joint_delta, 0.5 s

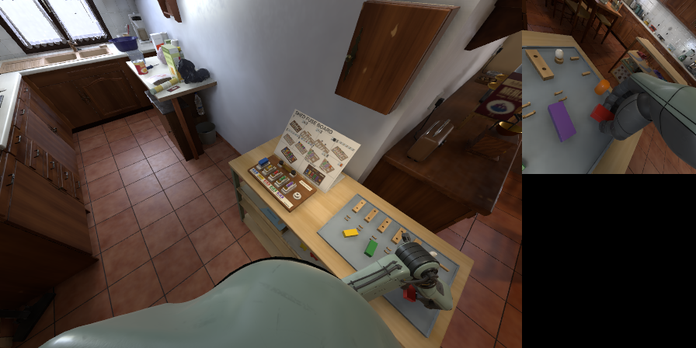R joints 50 11 112 -27 -96 39, 353 -449 888, 0 -1 -100, -15 -99 1, 21, tips 20 34 148, 30 75 150, 8 74 150, -14 52 67. Torso joints 637. Base. Camera 103 25 1614, 62 21 -76, 32 -95 0

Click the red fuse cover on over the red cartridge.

R423445586570515384485t501525492i499488496m499487495r500500500 B500500500
